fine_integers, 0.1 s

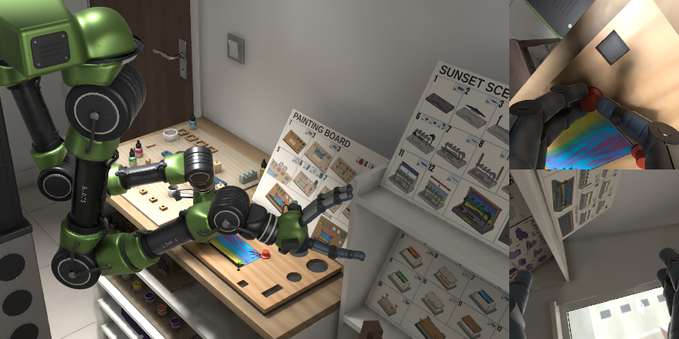R 396 -548 1197, 68 -69 24, -17 17 97, 126, tips 0 -75 146, 12 74 147, -12 74 147. L 421 -24 859, -14 -15 -98, 73 65 -20, 7, tips 0 10 142, 12 -15 147, -12 -13 147. Base. Camera -435 -1250 1952, 55 66 -51, 77 -64 1
39632,-54842,119674,12547,5090,6556,12610,0,-7491,14556,1151,7370,14671,-1152,7370,14671,42117,-2381,85920,-12529,-27866,2968,736,0,1028,14185,1151,-1502,14726,-1152,-1334,14730,0,0,0

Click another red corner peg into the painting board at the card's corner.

39738,-54895,119618,12546,5099,6549,12610,0,-7483,14560,1152,7360,14675,-1151,7360,14675,41824,-2551,86019,-12555,-27938,2605,0,0,632,14089,1152,-475,14339,-1152,-293,14324,-5,-13,-3
